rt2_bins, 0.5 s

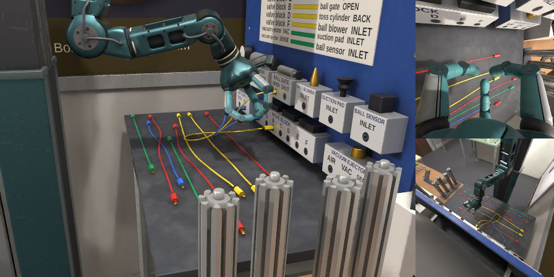R 392 -107 125, 30 -52 -80, -57 -77 29, 21, tips 0 -19 137, 16 9 136, -16 9 136. Base. Camera 55 -895 375, 25 91 -34, 97 -26 1

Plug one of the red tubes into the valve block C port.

0 125 69 78 131 132 80 218 128 128 128 128 128 128 128 128 128 128 128 128
